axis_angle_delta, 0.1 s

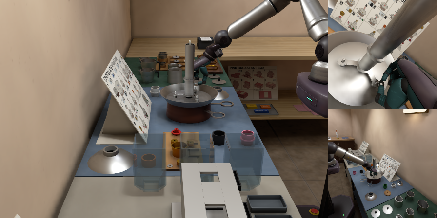R 507 -299 117, 0 0 -100, 100 -2 0, 5, tips 18 32 107, 18 60 109, 7 44 69, -10 41 61, -21 40 55. Base. Camera 658 1208 642, 0 -92 -39, -100 1 -1

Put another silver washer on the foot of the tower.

position: 0.3 0.5 -0.2; rotation: -0.55 -0.84 0.00 0.6; gripper: 0.1; thumb: 0.1 0.2 -0.1; index: 0.1 -0.4 -0.1; middle: 0.0 0.0 0.0; ring: 0.0 0.0 0.1; little: 0.0 0.0 0.0
base: 0.0 0.0 0.0
